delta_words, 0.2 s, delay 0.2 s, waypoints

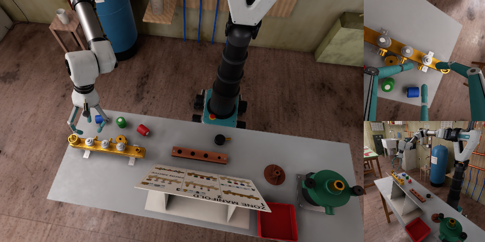R -365 788 370, -23 94 -24, -95 -16 27, 57, tips 0 -35 200, 30 18 200, -30 17 200. Base. Camera 947, -1 89 45, 100 2 0

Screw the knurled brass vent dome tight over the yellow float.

R right 26 up 3 away 33 ccw 17 tipleft 10 open 1t500499500i501500500m499500500 B500501500
